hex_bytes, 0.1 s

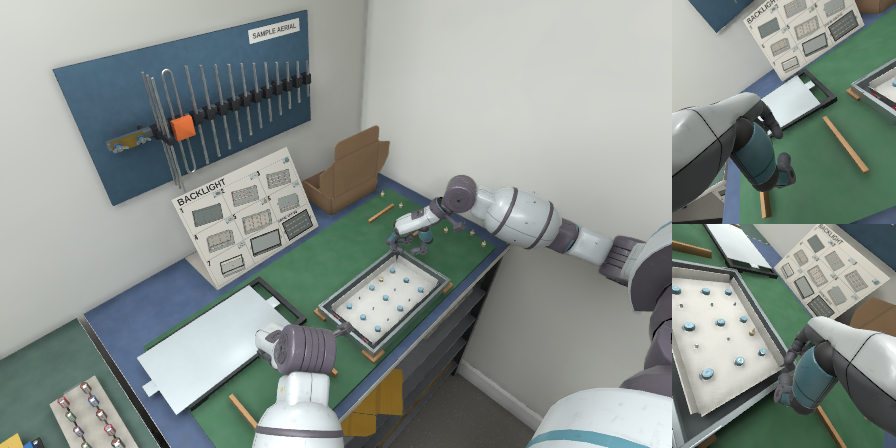R 226 880 886, 0 100 -1, -99 0 17, 7, tips 24 39 133, 26 78 135, 9 54 92. L -109 833 479, 0 100 1, 71 0 -71, 16, tips 24 -33 133, 26 -84 135, 8 -55 93. Base. Camera 1783, 1 65 76, 100 -1 0

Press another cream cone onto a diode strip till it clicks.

7777A57FB80080B8E5F0E800800800800800800800800800800800800800800800DDB800800800800800800800800800800800800
